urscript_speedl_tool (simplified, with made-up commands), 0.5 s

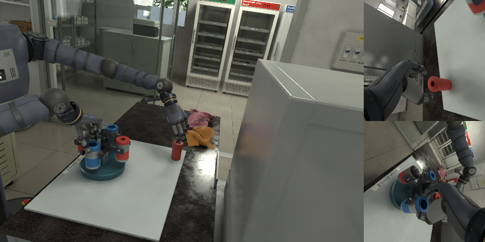R -248 443 721, 31 95 -1, 14 -4 99, 40, tips 15 19 124, 24 74 125, 5 74 125, -10 42 56, -22 41 51. L 48 474 922, 35 93 6, -28 5 96, 56, tips 15 -11 124, 24 -82 125, 7 -83 125, -10 -40 66, -22 -39 60. Camera 599, 5 40 92, 99 -13 0

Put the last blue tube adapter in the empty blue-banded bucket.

right: speedl(in_tool([-0.001, 0.000, -0.001, 0.00, 0.00, 0.00]), a=5)
right: rq_move(141)
right: set_thumb([-0.010, -0.090, 0.033])
right: set_index([0.006, 0.052, 0.014])
right: set_middle([-0.001, 0.047, 0.016])
right: set_ring([0.000, 0.000, 0.000])
right: set_little([0.000, 0.000, 0.000])
left: speedl(in_tool([0.014, 0.002, 0.039, 0.00, 0.00, 0.00]), a=5)
left: rq_move(94)
left: set_thumb([0.000, 0.003, 0.000])
left: set_index([0.000, -0.006, 0.000])
left: set_middle([0.000, -0.004, 0.000])
left: set_ring([0.000, 0.000, 0.000])
left: set_little([0.000, 0.000, 0.000])
